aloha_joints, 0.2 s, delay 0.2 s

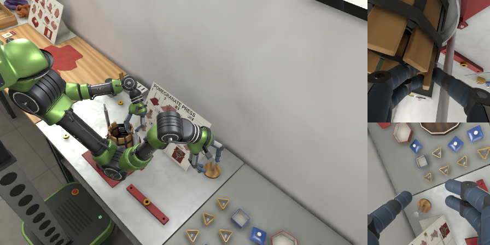R joints 65 32 121 24 -97 149, 354 -713 477, 14 -36 -92, -88 38 -28, 42, tips 0 -30 145, 12 29 147, -12 29 146. L joints -37 28 68 -134 76 -8, 417 -231 189, -64 -25 -73, 49 -86 -13, 3, tips 0 10 144, 12 -9 146, -12 -10 146. Torso joints 736. Base. Camera -144 -953 1291, 53 39 -75, 65 -76 6
[-0.646, 0.488, 1.185, -2.336, 1.327, -0.147, 0.02, 0.000, 0.010, 0.144, 0.012, -0.009, 0.146, -0.012, -0.010, 0.146, 1.139, 0.555, 2.107, 0.414, -1.687, 2.608, 0.33, 0.000, -0.030, 0.145, 0.012, 0.029, 0.147, -0.012, 0.029, 0.146, 0.736, 0.000, 0.000, 0.000]

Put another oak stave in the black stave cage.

[-0.646, 0.485, 1.151, -2.327, 1.293, -0.184, 0.03, 0.000, 0.012, 0.145, 0.012, -0.010, 0.147, -0.012, -0.012, 0.146, 1.138, 0.555, 2.106, 0.413, -1.687, 2.608, 0.33, 0.000, -0.031, 0.145, 0.012, 0.029, 0.147, -0.012, 0.029, 0.146, 0.736, 0.000, 0.000, 0.000]
